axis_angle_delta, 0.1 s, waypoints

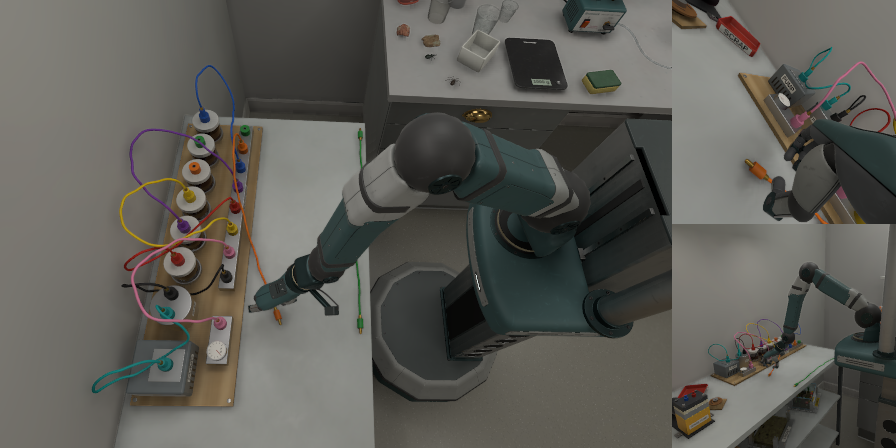R 569 110 40, 6 -7 -100, 95 30 4, 16, tips 17 25 107, 17 68 108, 7 43 74. Base. Camera 477 358 994, -5 -44 -90, -100 -1 6

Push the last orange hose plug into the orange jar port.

position: 0.0 0.4 -0.8; rotation: 0.35 -0.20 0.91 0.6; gripper: 1.6; thumb: 0.1 0.0 0.0; index: 0.0 0.1 0.0; middle: 0.0 0.0 0.0
base: 0.0 0.0 0.0
